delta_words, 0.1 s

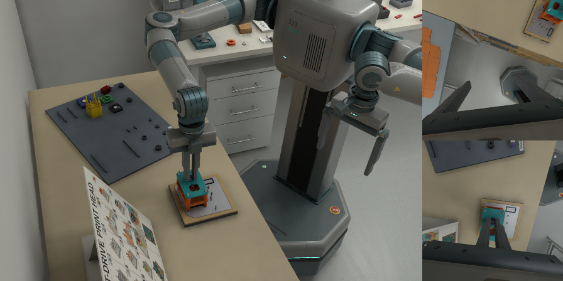R -20 943 927, 0 100 0, 94 0 33, 12. L 376 792 860, 0 100 0, -74 0 67, 128. Base. Camera 1043, 3 66 75, 100 -4 0

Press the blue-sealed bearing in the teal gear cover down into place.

R down 18 away 1 tipaway 0 L left 1 down 1 near 1 tipaway 0 B500500500
